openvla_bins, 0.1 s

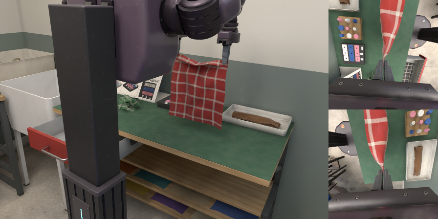R 254 -204 1109, -3 93 38, 55 -30 78, 2. L 55 -258 1230, -2 93 37, -55 30 -78, 2. Base. Camera 1404, 2 -92 -38

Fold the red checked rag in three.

135 127 138 128 129 128 0 134 127 139 128 128 128 0 128 128 128
